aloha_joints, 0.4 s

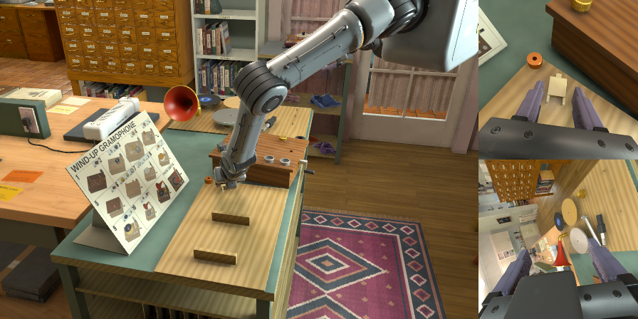R joints 1 54 -33 132 18 -59 131, 505 -258 345, 88 -2 -47, -47 -7 -88, 94. L joints 45 60 -107 82 12 3 -112, 464 345 44, 58 -41 -71, -57 -82 1, 47. Torso joints 654. Base. Camera -389 1195 798, 60 -64 -49, -73 -68 -1
[0.779, 1.055, -1.870, 1.428, 0.213, 0.044, -1.947, 0.50, 0.014, 0.936, -0.579, 2.303, 0.315, -1.023, 2.281, 1.00, 0.654, 0.000, 0.000, 0.000]

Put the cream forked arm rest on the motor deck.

[0.766, 0.991, -1.859, 1.351, 0.213, 0.052, -1.933, 0.50, 0.014, 0.936, -0.579, 2.303, 0.314, -1.023, 2.281, 1.00, 0.654, 0.000, 0.000, 0.000]
